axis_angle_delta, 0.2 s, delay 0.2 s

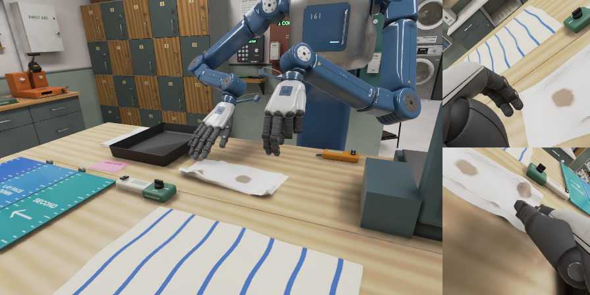R 563 -309 1, 0 0 -100, 98 -18 0, 42, tips 78 147 106, 38 204 137, 7 218 144, -25 205 138, -56 174 121. L 696 -51 112, -1 1 -100, -100 0 1, 70, tips 21 -21 176, 33 -112 178, 9 -112 178, -14 -57 94, -30 -56 85. Camera 1476 151 417, -83 -42 -37, -44 90 -4

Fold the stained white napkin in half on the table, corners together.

right position: -0.5 0.2 -0.8; rotation: -0.30 -0.82 -0.48 0.1; gripper: 4.2; thumb: 0.0 0.0 0.0; index: 0.0 0.0 0.1; middle: 0.0 0.0 0.0; ring: 0.0 0.0 0.0; little: 0.0 0.0 0.0
left position: 0.0 0.0 0.0; gripper: 7.0; thumb: 0.0 0.0 0.0; index: 0.0 0.0 0.0; middle: 0.0 -0.1 0.0; ring: 0.0 0.0 0.0; little: 0.0 0.0 0.0
